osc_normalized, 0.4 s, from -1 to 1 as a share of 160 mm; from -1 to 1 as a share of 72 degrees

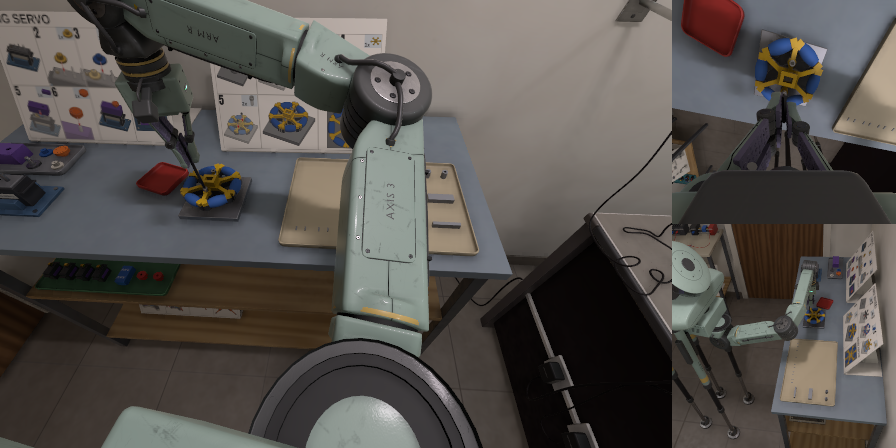R 596 378 149, 0 0 -100, 39 -92 0, 4. Base. Camera 230 16 489, 60 13 -79, 21 -98 0

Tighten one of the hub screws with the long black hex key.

[-0.019, 0.015, -0.002, -0.001, 0.001, 0.658, 1.00, 0.000, 0.000, 0.000]
